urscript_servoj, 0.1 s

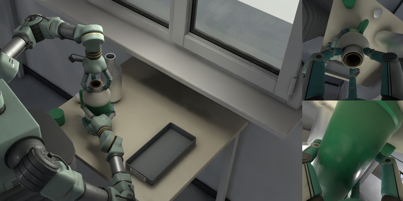R joints 38 18 -69 98 -115 21 55, 445 176 96, 22 96 -18, -97 22 -1, 102, tips 0 -83 143, 30 37 148, -31 34 147. L joints 89 37 -76 109 -133 129 96, 465 167 238, 0 0 -100, 33 94 0, 58, tips 0 38 146, 32 -18 146, -31 -18 147. Torso joints 284. Base. Camera -229 -1083 1509, 44 57 -69, 80 -59 3
servoj([0.6617, 0.3124, -1.2072, 1.7130, -2.0016, 0.3632, 0.9570]) # right
rq_move(72) # right
set_thumb([0.000, -0.083, 0.143]) # right
set_index([0.030, 0.037, 0.148]) # right
set_middle([-0.031, 0.034, 0.147]) # right
servoj([1.5540, 0.6483, -1.3222, 1.9008, -2.3235, 2.2587, 1.6749]) # left
rq_move(151) # left
set_thumb([0.000, 0.038, 0.146]) # left
set_index([0.032, -0.018, 0.146]) # left
set_middle([-0.031, -0.018, 0.147]) # left
set_torso([0.284])
set_base([0.000, 0.000, 0.0000])

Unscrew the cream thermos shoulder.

servoj([0.6572, 0.3138, -1.2128, 1.7072, -1.9790, 0.3503, 0.9454]) # right
rq_move(99) # right
set_thumb([-0.003, -0.030, 0.148]) # right
set_index([0.029, -0.007, 0.142]) # right
set_middle([-0.010, -0.012, 0.131]) # right
servoj([1.6251, 0.6630, -1.4227, 1.9003, -2.2146, 2.1423, 1.1101]) # left
rq_move(147) # left
set_thumb([0.000, 0.039, 0.146]) # left
set_index([0.033, -0.019, 0.146]) # left
set_middle([-0.033, -0.019, 0.146]) # left
set_base([0.000, 0.000, -0.0002])
